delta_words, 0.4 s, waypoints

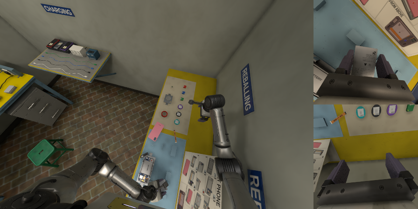R 301 659 257, -1 100 1, 19 -1 98, 94. L 32 860 -183, 57 82 8, 27 -9 -96, 58. Base. Camera 1799, 0 90 44, 100 0 0

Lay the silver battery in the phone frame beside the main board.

R right 0 L left 71 up 12 away 41 tipaway 3 ccw 30 tipleft 1 close 2 B500500500
